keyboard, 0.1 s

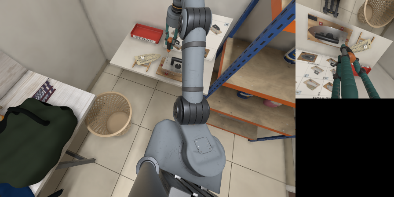R 144 562 618, 0 100 0, -76 0 -65, 38. Base. Camera 809, 0 92 40, 100 0 0

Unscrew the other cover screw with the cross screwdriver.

> a1 r1 s1 e11 x14
